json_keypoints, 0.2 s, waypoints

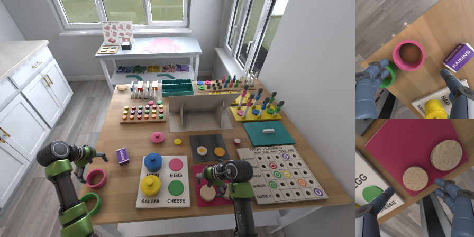R 411 -159 944, 0 0 -100, -52 -85 0, 83, tips 0 -51 146, 12 49 147, -12 49 147. L 509 369 971, 0 -1 -100, 78 -62 1, 108, tips 0 63 146, 12 -62 147, -12 -62 146. Base. Camera 114 -3 1691, 70 -3 -71, -5 -100 0
{"right": {"points": [411.0, -159.4, 1064.3, 438.3, -115.3, 944.5, 384.7, -202.7, 944.0], "thumb": [0.0, -50.5, 145.7], "index": [11.5, 48.8, 146.8], "middle": [-11.5, 49.4, 146.7]}, "left": {"points": [508.8, 370.3, 1091.2, 559.0, 329.8, 971.6, 459.1, 409.1, 970.8], "thumb": [0.0, 63.1, 145.6], "index": [11.5, -61.6, 146.9], "middle": [-11.5, -61.7, 146.4]}, "base": [0.0, 0.0, 0.000]}

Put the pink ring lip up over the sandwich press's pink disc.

{"right": {"points": [411.0, -159.4, 1064.2, 438.4, -115.3, 944.4, 384.7, -202.9, 944.0], "thumb": [0.0, -50.8, 145.6], "index": [11.5, 49.2, 146.8], "middle": [-11.5, 49.8, 146.7]}, "left": {"points": [503.9, 390.7, 1080.3, 553.8, 350.8, 960.3, 454.0, 430.1, 960.2], "thumb": [0.0, 63.5, 146.1], "index": [11.5, -61.9, 146.8], "middle": [-11.5, -61.8, 147.1]}, "base": [-0.1, -0.2, 0.000]}
